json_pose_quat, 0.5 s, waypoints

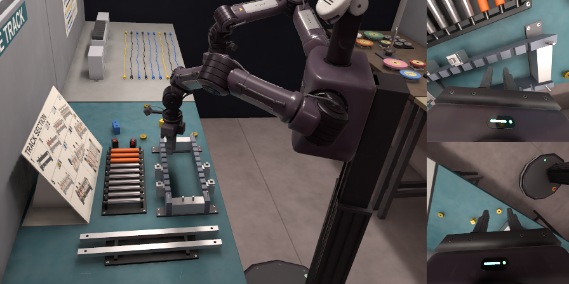R 474 -314 218, 0 0 -100, -86 50 0, 40. L 550 6 81, 0 0 -100, 0 -100 0, 22. Base. Camera 189 1176 898, 15 -83 -53, -97 -23 8
{"right": {"position": [0.474, -0.314, 0.218], "rotation": [0.002, -0.499, 0.867, 0.002], "gripper": 0.040}, "left": {"position": [0.550, 0.006, 0.081], "rotation": [0.001, 1.000, 0.000, -0.002], "gripper": 0.022}, "base": [0.000, 0.000, 0.000]}

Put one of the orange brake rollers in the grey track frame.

{"right": {"position": [0.474, -0.312, 0.219], "rotation": [0.002, -0.499, 0.867, 0.000]}, "left": {"position": [0.550, 0.007, 0.081]}, "base": [0.033, -0.044, 0.069]}
